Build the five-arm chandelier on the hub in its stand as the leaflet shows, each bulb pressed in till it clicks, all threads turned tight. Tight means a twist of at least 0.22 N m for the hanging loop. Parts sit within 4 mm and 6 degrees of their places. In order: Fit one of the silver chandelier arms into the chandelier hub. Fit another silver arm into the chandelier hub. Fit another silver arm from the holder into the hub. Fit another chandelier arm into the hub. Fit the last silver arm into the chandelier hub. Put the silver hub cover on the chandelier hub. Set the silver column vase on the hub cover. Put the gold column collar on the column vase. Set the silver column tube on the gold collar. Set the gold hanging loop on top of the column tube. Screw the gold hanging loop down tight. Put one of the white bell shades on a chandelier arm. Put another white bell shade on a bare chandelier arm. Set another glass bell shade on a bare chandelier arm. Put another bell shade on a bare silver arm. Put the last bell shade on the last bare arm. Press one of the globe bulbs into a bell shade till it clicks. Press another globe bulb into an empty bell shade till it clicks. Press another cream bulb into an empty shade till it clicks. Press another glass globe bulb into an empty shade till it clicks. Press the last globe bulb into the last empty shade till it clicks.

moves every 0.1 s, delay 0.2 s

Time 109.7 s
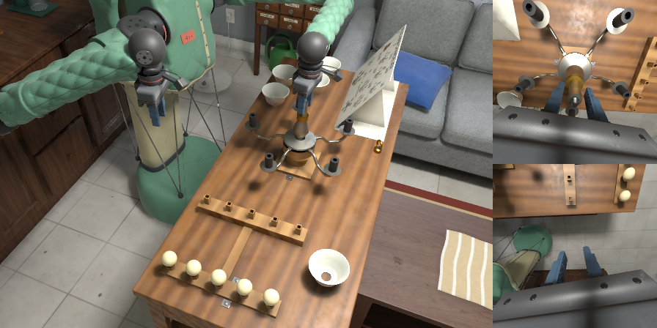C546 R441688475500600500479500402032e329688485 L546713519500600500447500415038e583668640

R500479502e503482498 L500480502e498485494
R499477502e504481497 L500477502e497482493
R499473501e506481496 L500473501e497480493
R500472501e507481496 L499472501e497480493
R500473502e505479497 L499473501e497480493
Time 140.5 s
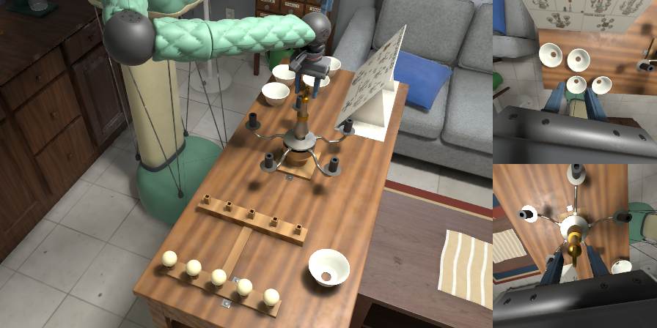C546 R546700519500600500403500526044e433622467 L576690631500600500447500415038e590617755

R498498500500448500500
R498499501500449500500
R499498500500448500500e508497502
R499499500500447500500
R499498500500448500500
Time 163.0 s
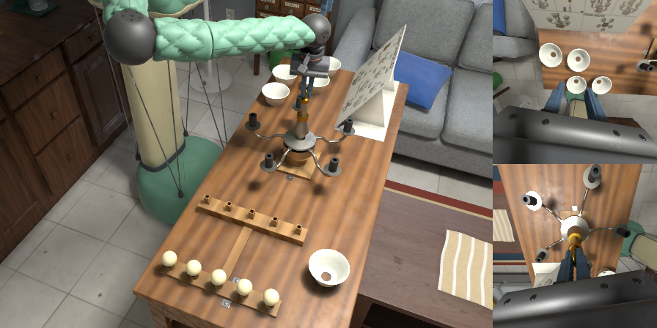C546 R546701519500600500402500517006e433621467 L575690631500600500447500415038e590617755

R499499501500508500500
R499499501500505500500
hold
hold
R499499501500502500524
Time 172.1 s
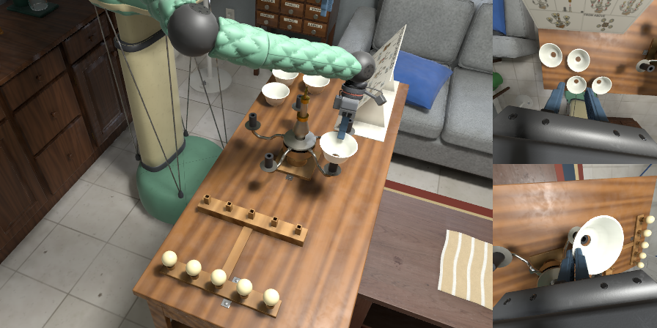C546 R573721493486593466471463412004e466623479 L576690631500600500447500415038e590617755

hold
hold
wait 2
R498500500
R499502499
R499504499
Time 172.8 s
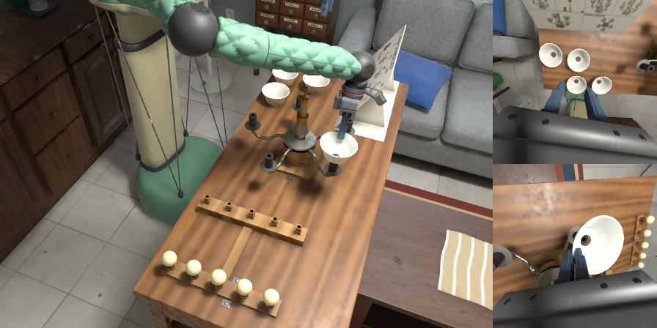C546 R573721493486593466471463412004e466623479 L576690631500600500447500415038e590617755

R498505499
R498504500
R498503500
R498502500
hold
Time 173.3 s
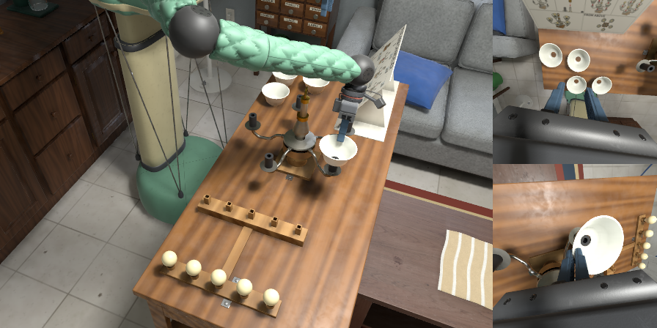C546 R573724493486593466471463412004e466625480 L576690631500600500447500415038e590617755

hold
hold
R499504500
R499510501
R498514501
R498515501
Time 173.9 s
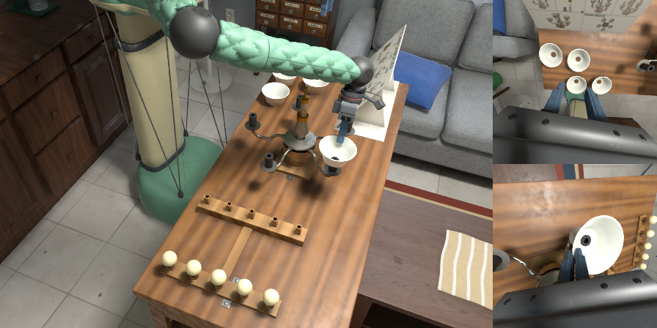C546 R573726493486593466471463412004e467626480 L576690631500600500447500415038e590617755

R498513500
R498509500
R498504500
R498501500500500500518
hold
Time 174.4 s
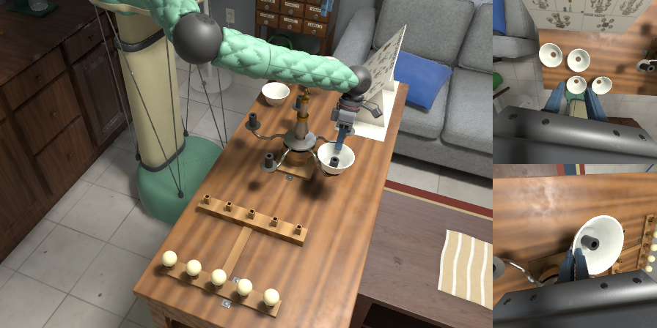C546 R572733493486593466471463412004e467630481 L576690631500600500447500415038e590617755

hold
hold
hold
hold
R499495501 L500505504499499500500
R499491503 L502513510498498501500
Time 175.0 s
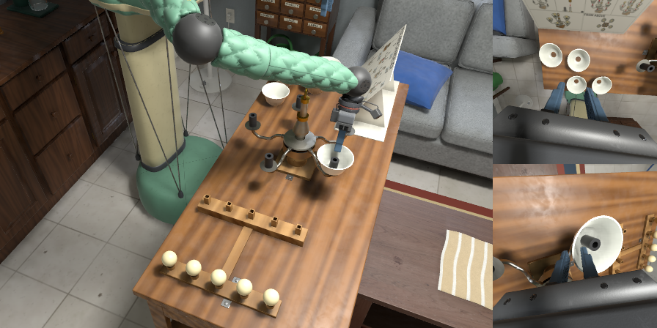C546 R572734493486593466471463412022e467630481 L576690631500600500447500415038e590617755

R500486505 L505522517497497502500
R499483505 L508528522495495502500
R490482502501500499500 L510535526494494503500
R478483496e486492491 L511539528494494503500
R466482489502500499500e474490485 L511540528494494503500e483512525
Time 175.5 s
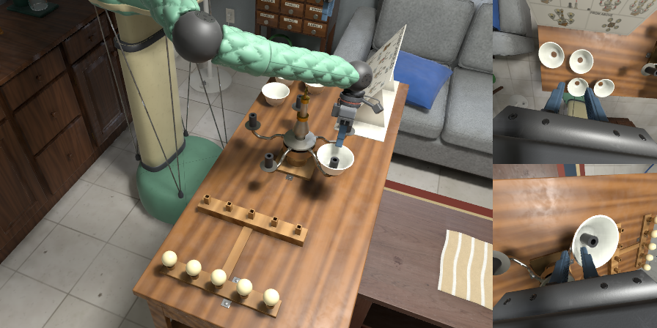C546 R572728495486593466471463412022e465627480 L579701639497600494452493412038e583623768

R457480486503499499500e464490482 L511540528493494503492
R450478483503499499500 L511540528493493502500
R448480483503499500500 L510541528493493502500
R448479482503500500500 L512543529493493502500
R450479483503500499500 L512542527493493502500
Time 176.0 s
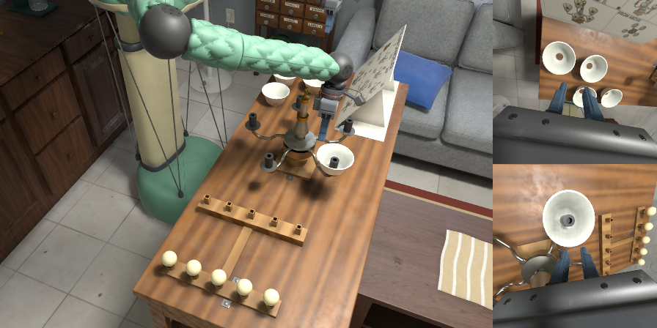C546 R552718489489594469472467410022e441619469 L586723654492598481464480409030e572628784

R449480483503500499500 L511541525493493502500
R448481483503499500500e449491491 L510540522493494502500
R449481482503499500500e450491494 L508535517494495501500
R449481481503500499500e447494496 L506529512495495500500e502506497
R448482481504500499500e445498499 L503522508496496500500
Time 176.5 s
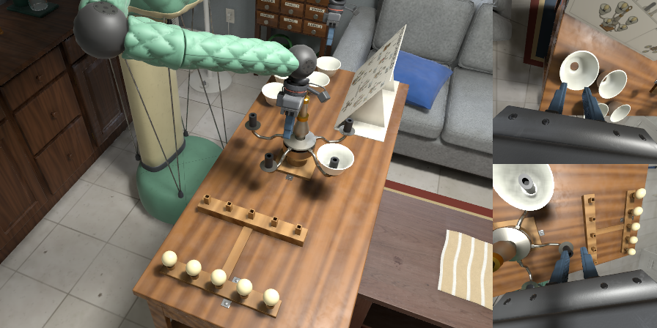C546 R525707481491596474472472408022e410614463 L593746668491594468476467409030e566632791

R448483481504499499500e447499502 L501513503498498500500
R447484480504499499500e443501504 L499508501499499501500
R449485480504499499500e446499507 L499500499e507500491
R449489479505498499500 Le503504496
R449490477506498499500
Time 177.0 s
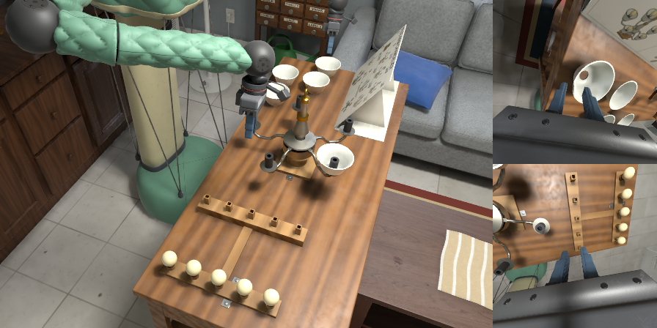C546 R497698470493598480473479406022e376613466 L594755670491592462481461410030e566633791

R450489477507498498500
R449490478507497498500
R451489480506497498500
R452490480506498499500
R458491483505498499500
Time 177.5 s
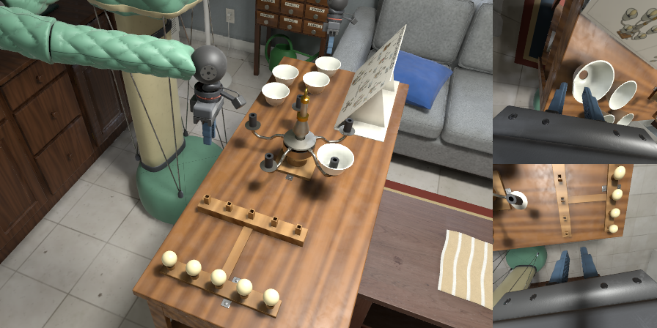C546 R470693459498600492477491403022e344616476 L594756670492592463481462410030e566634791

R466492486504499499500
R475494490503499499500
R483495494
R491496497501500500500
hold
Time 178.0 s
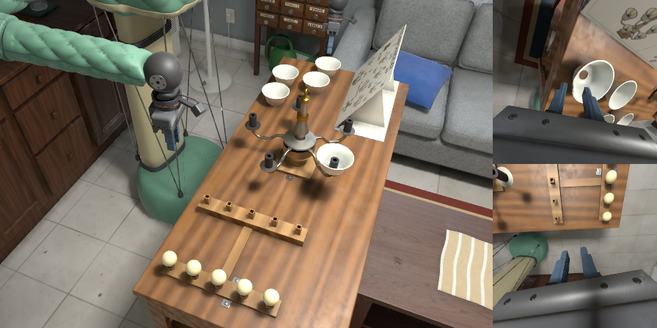C546 R452690451500600500480500402022e330618484 L594756670492592463481462410030e566634791

hold
hold
hold
hold
R500498503 L499499502
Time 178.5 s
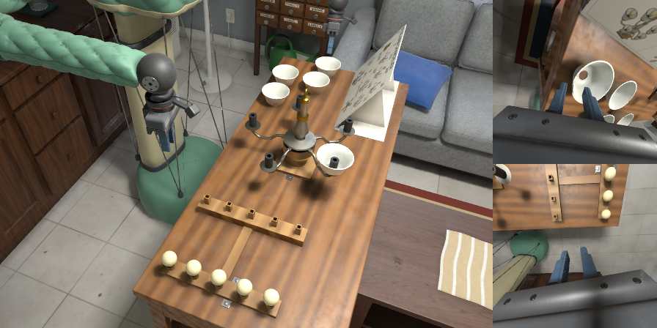C546 R450690450500600500479500402022e329618484 L594756670492592463481462410030e566634791

hold
L500499502
hold
hold
hold
hold
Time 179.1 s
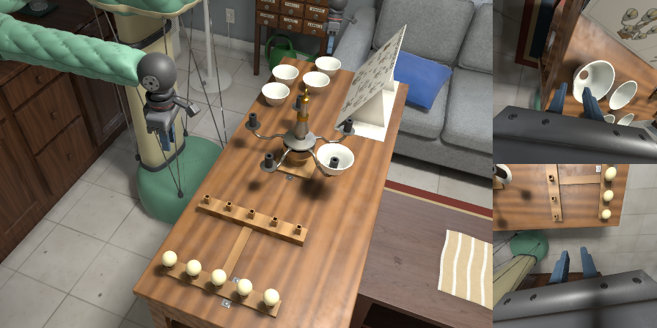C546 R451690451500600500479500402022e329618484 L594756671492592463481462410030e566634791

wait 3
L499505499
L499511497500499499500
L499514495
L499514495
L499512496
L499509497
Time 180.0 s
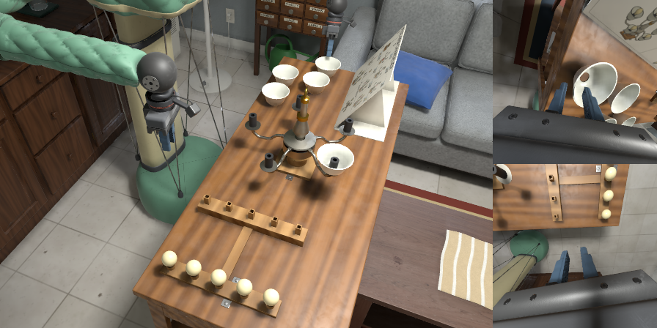C546 R451690450500600500479500402022e329618484 L594760669493592463481462409030e568637788

L499504499
hold
hold
L499499501500500500470
hold
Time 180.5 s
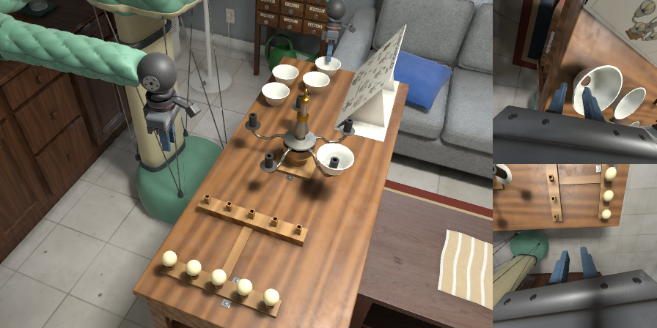C546 R451690451500600500479500402022e329618484 L594764667493592463481462409030e569639786

hold
hold
hold
hold
hold
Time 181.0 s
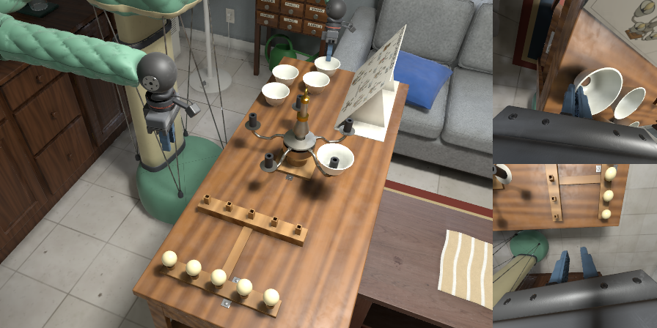C546 R451690450500600500479500402022e329618484 L594764667493592463481462410002e569639786

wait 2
L500494501
L500487501
L499477496
L499470490499499500500e502491500
L498464478e508492492
R499499501 L498461467499498501500
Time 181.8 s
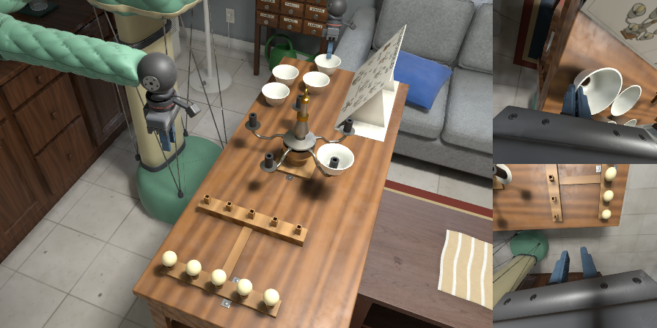C546 R451689451500600500479500402022e329618484 L594757666493593463481462409002e568636788

L497463459
L496466455499498501500
L494469453
L493470451499498501500
L493473450e525502461
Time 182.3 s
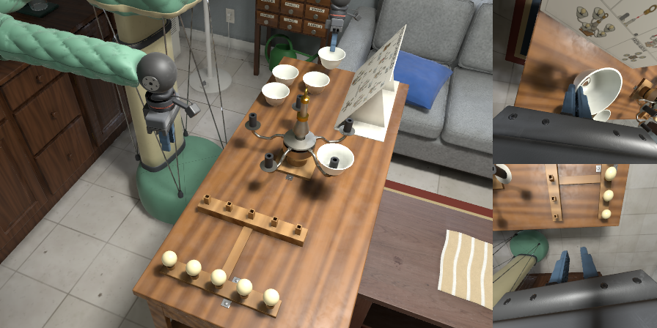C546 R451690450500600500479500402022e329618484 L592739646493592462485461409002e576635778

L494476449499499500500e526501457
L496480448499499500500
L497483447
L498486446499499500500
L500489446
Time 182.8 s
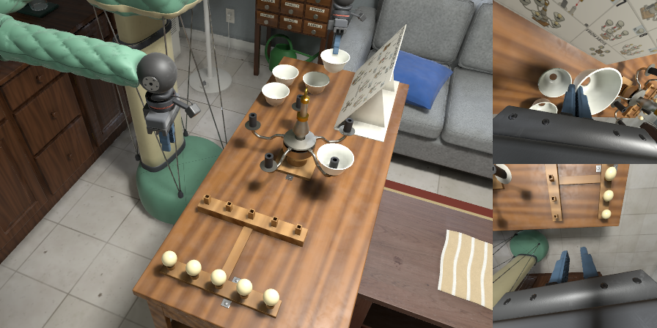C546 R450690450500600500479500402022e329618484 L589727618493592461487461409002e588636757

L500491444e520504441
L501492444
L501493445499499500500
L501493446
L501493445499499500500
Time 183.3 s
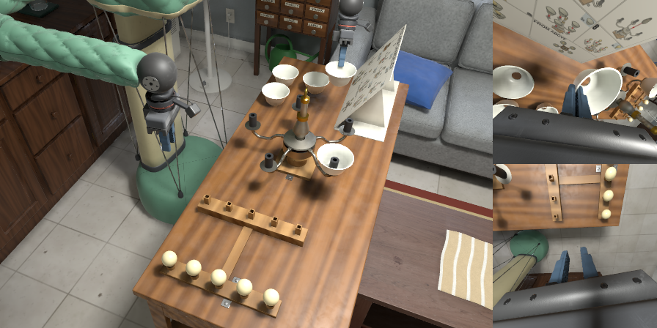C546 R451690450500600500479500402022e329618484 L589722587493592461488460409002e596639729

L501495446
L501496447e504503440
L502496448e501504441
L502497456499499500500e498507449
L501500463e497507456
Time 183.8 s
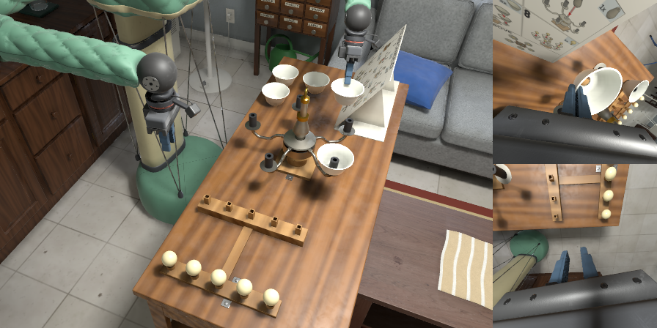C546 R450690450500600500479500402022e329618484 L589720557493592461489460409002e599641700

L501501475e497506466
L501501484e497505475
L500500494e497506484
hold
hold
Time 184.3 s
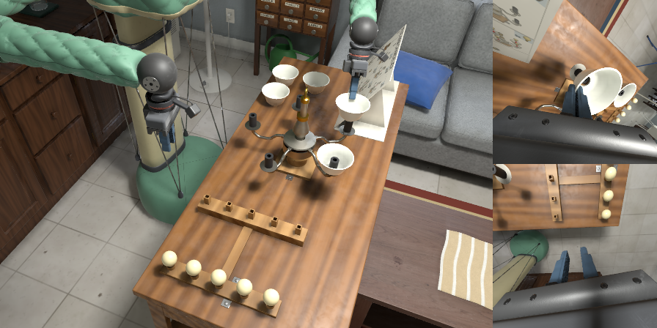C546 R451690450500600500479500402022e328618484 L590721541493592460490460409002e598642687

hold
hold
hold
hold
hold
